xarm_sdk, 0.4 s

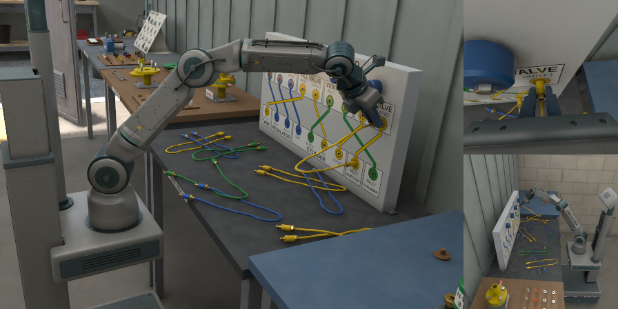R 695 -333 255, 65 -3 -76, -6 -100 -1, 16. Base. Camera -189 -1175 604, 44 82 -37, 89 -46 4
arm.set_servo_cartesian([695.2, -333.2, 254.5, -179.4, -40.9, -3.6])
arm.set_gripper_position(120)
base.move(0.0, 0.0, 0.0)

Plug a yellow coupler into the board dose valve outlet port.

arm.set_servo_cartesian([693.3, -334.2, 253.4, -179.4, -40.9, -3.6])
arm.set_gripper_position(236)
